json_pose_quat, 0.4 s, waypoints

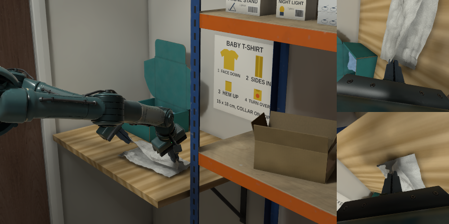R 698 -99 54, 43 24 -87, -90 8 -42, 2. L 651 131 63, 66 -1 -75, -75 -6 -66, 2. Base. Camera -283 -1379 754, 57 76 -31, 80 -60 -1
{"right": {"position": [0.698, -0.099, 0.054], "rotation": [0.245, -0.673, 0.695, -0.065], "gripper": 0.002}, "left": {"position": [0.651, 0.131, 0.063], "rotation": [0.237, -0.680, 0.643, -0.260], "gripper": 0.002}, "base": [0.000, 0.000, 0.000]}

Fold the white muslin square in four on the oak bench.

{"right": {"position": [0.694, -0.100, 0.044], "rotation": [0.235, -0.675, 0.697, -0.055]}, "left": {"position": [0.646, 0.130, 0.051], "rotation": [0.235, -0.681, 0.643, -0.259], "gripper": 0.000}}
